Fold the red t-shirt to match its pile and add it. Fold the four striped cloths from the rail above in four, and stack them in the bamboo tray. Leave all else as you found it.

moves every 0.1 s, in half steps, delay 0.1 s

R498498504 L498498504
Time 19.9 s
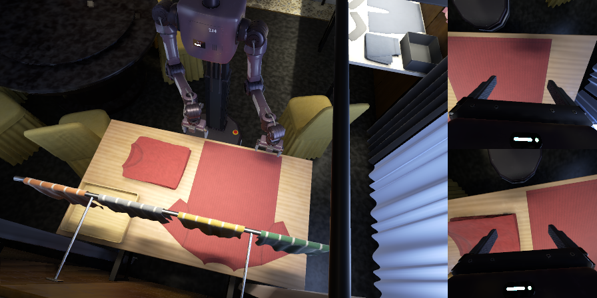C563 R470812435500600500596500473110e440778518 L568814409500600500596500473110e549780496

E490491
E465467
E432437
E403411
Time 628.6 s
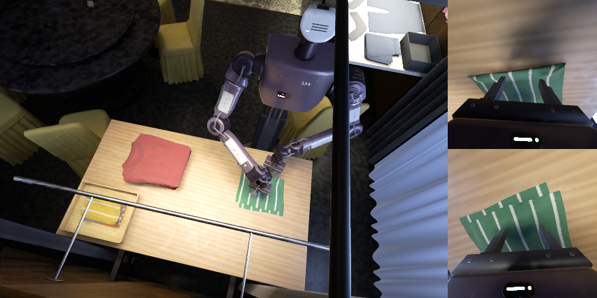C563 R558854361498599485410505544070e501763421 L576853392487597478590502456071e667772428

R513508473509476502500 L478508492507476497500
R513508473509476502500 L478508492506474497500
R513508473509474502500 L478508492505474495500
R513510475506476501500 L482510491505476495500
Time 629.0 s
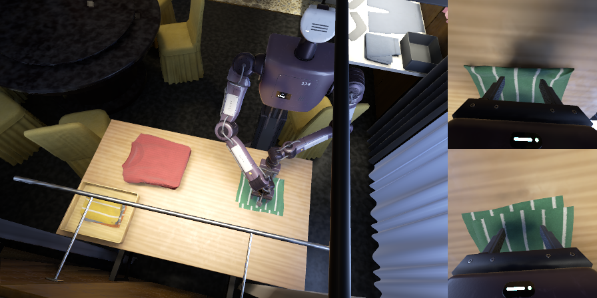C563 R561856355499600492403501526074e510760412 L571856390493598481597502474074e657776430

R507520484504486501500 L489518494504486497500
R501528496500496500503 L496526499500496500503
R500524502 L500526502
R499520504 L499520504
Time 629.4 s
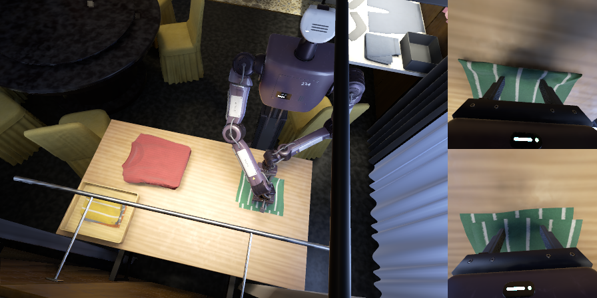C563 R562861351499600495401500517074e519757408 L569861388497599483599500483074e650778430

R500516502 L498516502
R498512502 L500512500500500500497
R500506502
R500504502500500500497 L500504500500500500509
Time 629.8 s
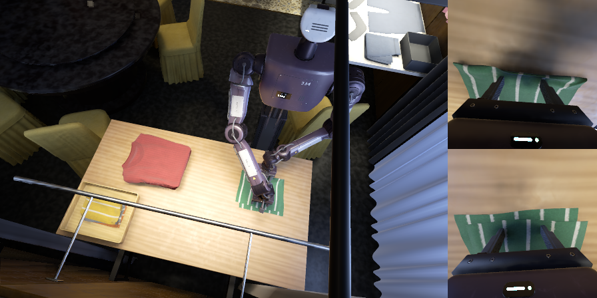C563 R562864352499600494401500517077e521758408 L568863389497598483599500483077e649778430

R500504502500500500508
L502504502
L502504502
hold
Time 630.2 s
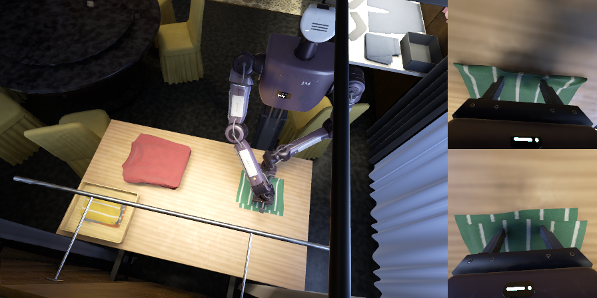C563 R562864351499600495401500517075e522758408 L568863389497598483599500483076e649778430

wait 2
R499504504500502500491 L502504502500500500490
R499504506500502500490 L503504504500500500490
R499504506500500500490 L503504506500500500490
R500506508
L503504506
R500506508500500500490 L503504506500500500490
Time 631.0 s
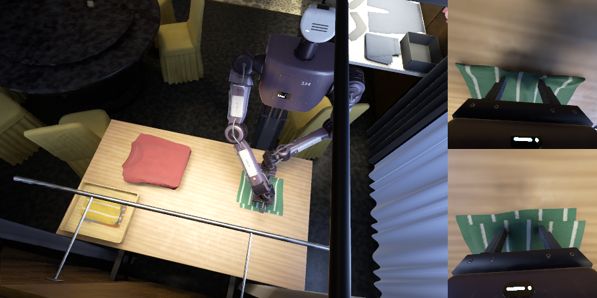C563 R562864352499600495401500517065e521758408 L568863389497598483599500483066e649778430

R500506508500500500490 L503504506500500500490
R500506510500500500490 L503504507500500500490
hold
R498506511502502500490 L503504506500500500490
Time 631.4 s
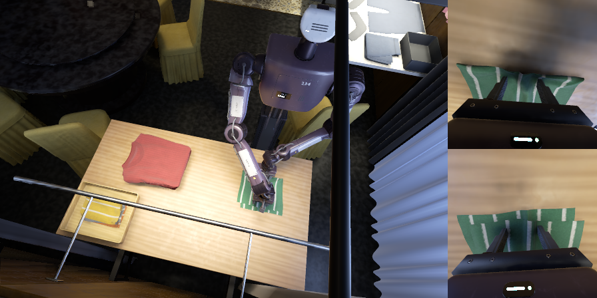C563 R563864352499600494401500517057e521758408 L568863389497598483599500483057e649778430

R498506511502502500490 L503504506500500500490
R498506509500500500490 L503504506500500500490
R498506509500500500490 L503504507500500500490
R500506508500500500490 L503504507502500500490
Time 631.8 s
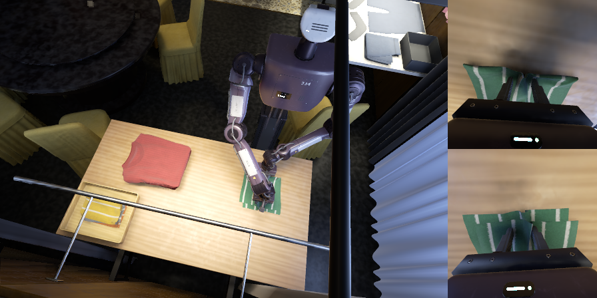C563 R563864353499600494401500517038e520758409 L569863390497598482599500483037e650778430

R500506508500500500490 L503504506502502500490
R498506509500500500490 L501504506500502500490
R498506509500500500490 L501504506500500498490
R498506509500500500491 L503504506500500498491
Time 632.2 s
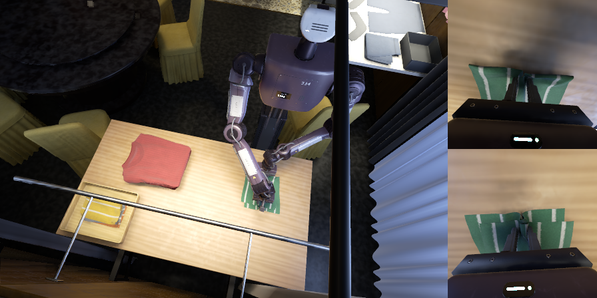C563 R563864353499600494401500517018e520758409 L569863391496598483598501483017e650778430

R498506509502500500492 L503504507500500500492
R500506508502500502495 L503504507500500500495
R500506508500500502495 L503504507502500500495
R502504508 L503504507502500500495
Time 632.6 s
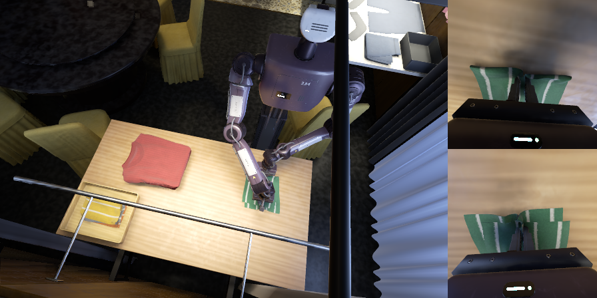C563 R563864354499600495401500517004e520758409 L569863391497598482599500483010e650778430

hold
hold
hold
hold
R499484506 L503484506
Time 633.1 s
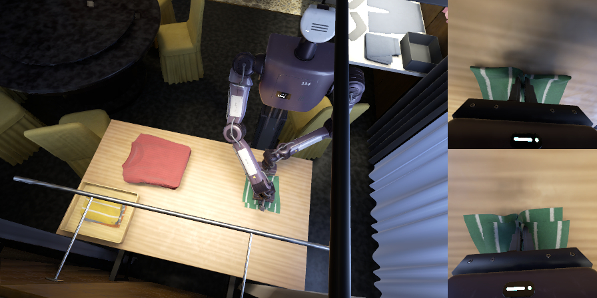C563 R563864354499600495401500517004e520759409 L569863391497598483599500483008e650778431

R499464506 L503466506
R498456502497502496500 L500458502498502500500
R498458502497502494500 L500462502496502501500
R497462505497502494500 L500462502494502501500
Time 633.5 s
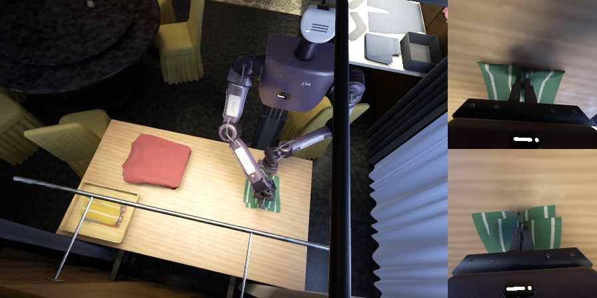C563 R563857355500600494402501518004e514758410 L569856392496598482598500482007e653777431

R498460500497504493500 L502462502494504501500
R492454502494512489500 L507456497492510502500
R488448500493520483500 L511448494490518502500
R484446499490522482500 L513444491490522502500
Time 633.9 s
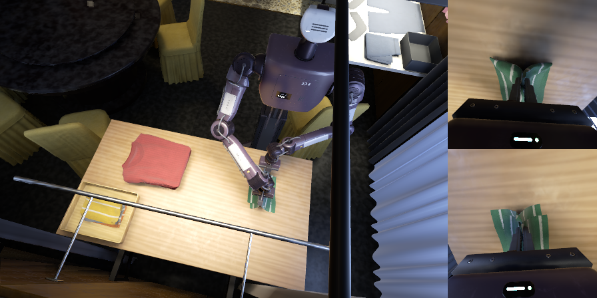C563 R561847355507599489403509524004e506758413 L570847391494597477597501476007e658776429

R485448499491520483500 L511448492490522502500
R492468500494514489500 L507468497
R498490500 L502490502498504500500
R500500502
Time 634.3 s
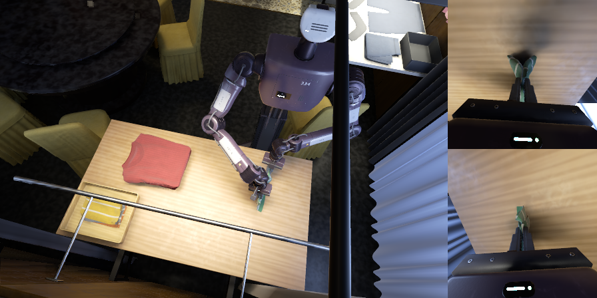C563 R559838354515597482409521535004e495758419 L572838389490596473594500465007e665773426

hold
L500500502
hold
L501500504
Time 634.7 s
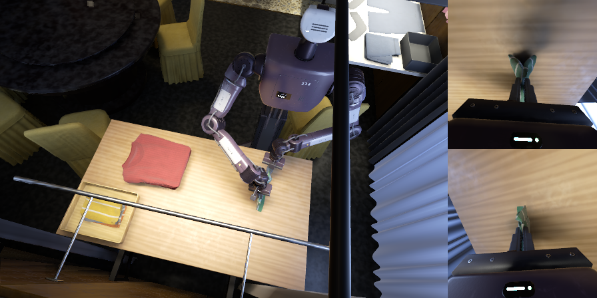C563 R559838354515597483409521535004e495758419 L572838389489596473593500464007e665773426

hold
hold
hold
hold
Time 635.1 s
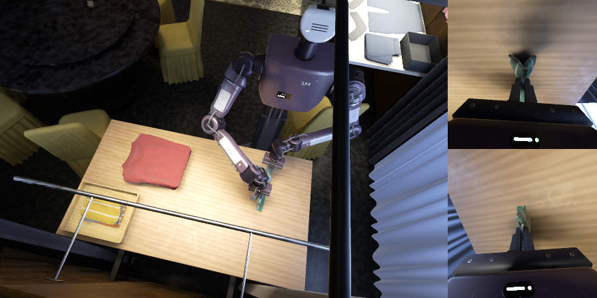C563 R559838354515597483409521535004e495758419 L572838389490596473593500464007e665773426

hold
hold
R494492503499510496500 L504492497498510498500
R488484502496520491500 L510486490495520497500e511494494
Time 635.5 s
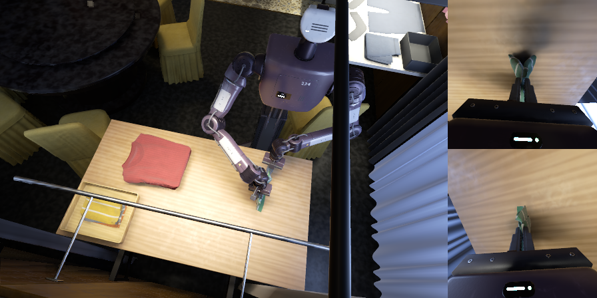C563 R559838354516597482409521536004e495758419 L572838389489596473593500463007e665773426

R484482503494522489500 L512482488495522497500
R487482505494522489500 L512482488495522497500
R486482503494522491500 L510482490495522497500
R486484503496522491500 L512482488495522495500
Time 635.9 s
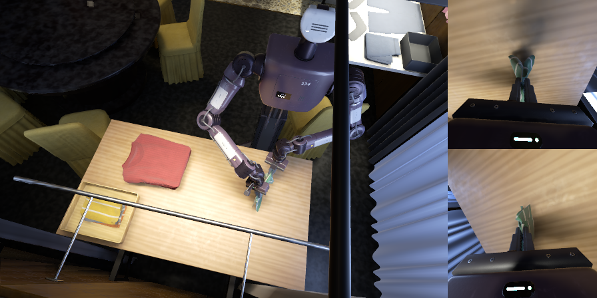C563 R556834355520595475419530550004e489759425 L575834386487595471585496448007e668771426

R486482503496522489500 L514484487495522495500
R486482503494522489500 L512484488495522497500
R486484501494522491500 L509484484493522495500
R488486500495522493500 L508484480490524492500
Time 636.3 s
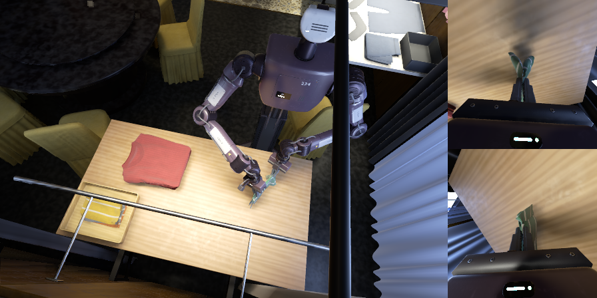C563 R553831355522592468431538561004e484759431 L577831383485594470575491434004e671770427

R490484500495522493500 L508486476490524492500
R488484500495524493500 L508486476492522491500
R488486502493524493500 L508484478492522491500
R488486500493522493500 L506484478490524492500
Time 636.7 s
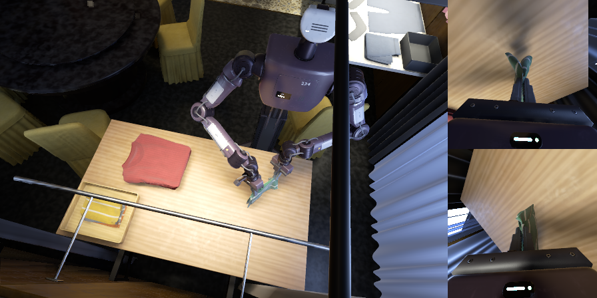C563 R550827354521589461445544571004e481759437 L579828377485593466561481423004e672769423

R488486500495522493500 L506486476490524492500
R488484500495524493500 L508486476490524492500
R490482500493522493500 L507484472488522490500
R491480498489522496500 L502480469486520491500
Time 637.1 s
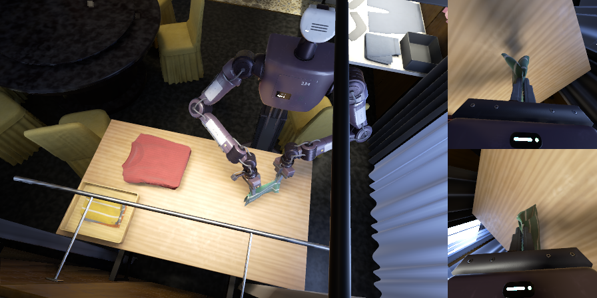C563 R547824354518586453461550577004e479759442 L580824371485591462544472415004e673767419

R491480498489524498500 L502480469484520491500
R493480497491524496500 L502480469484522491500
R493480497491522496500 L502478467484522491500
R491480498489522498500 L500478467484522491500
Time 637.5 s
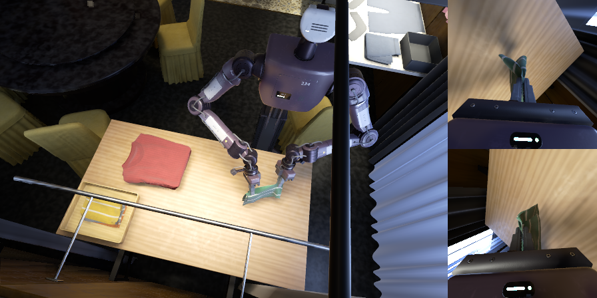C563 R545820353512582444477557579004e477759446 L580820364484587453527458413004e675762410

R491480498489524496500 L502480469484522491500
R491478498489522496500 L500480469484522491500
R493474493489522498500 L498474468482520493500
R496470491490520500500 L497470466483518497500
